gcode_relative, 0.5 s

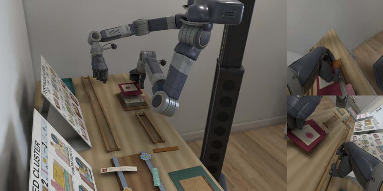R 525 54 92, 5 3 -100, -55 84 0, 20, tips 16 23 106, 17 72 107, 6 44 74, -10 40 66, -21 39 59. L 338 -21 53, 6 3 -100, -48 88 0, 16, tips 17 -22 107, 18 -62 107, 6 -43 69, -10 -41 61, -22 -40 56. Base. Camera 134 1258 639, 12 -89 -44, -99 -16 4

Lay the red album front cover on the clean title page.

T1 G91 G1 X-0.2 Y0.1 Z0.1 A0.0 B0.0 C0.0 S19.4
T2 G91 G1 X-13.6 Y29.0 Z-10.1 A1.3 B1.3 C1.4 S12.8
